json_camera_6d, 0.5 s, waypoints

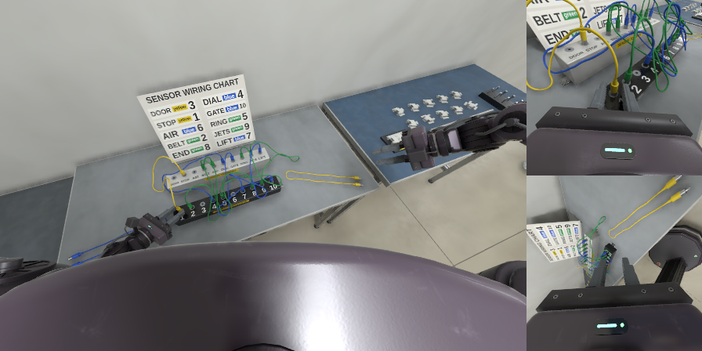R 367 -58 558, -65 17 74, 54 79 29, 28. L -325 135 666, 45 -48 76, 87 43 -24, 28. Base. Head 0 60. Camera 706, 0 -50 -87
{"right": {"position": [0.367, -0.058, 0.558], "rotation": [0.536, -0.586, 0.608, 0.537, 0.792, 0.289], "gripper": 0.028}, "left": {"position": [-0.325, 0.135, 0.666], "rotation": [0.211, -0.766, -0.608, 0.869, 0.432, -0.243], "gripper": 0.028}, "base": [0.000, 0.000, 0.000], "head": [0.001, 1.050]}

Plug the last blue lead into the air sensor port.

{"right": {"position": [0.366, -0.057, 0.558], "rotation": [0.536, -0.586, 0.608, 0.538, 0.792, 0.289], "gripper": 0.028}, "left": {"position": [-0.414, 0.168, 0.587], "rotation": [0.448, -0.805, -0.390, 0.851, 0.517, -0.090], "gripper": 0.028}, "base": [0.000, 0.000, 0.000], "head": [-0.001, 1.050]}
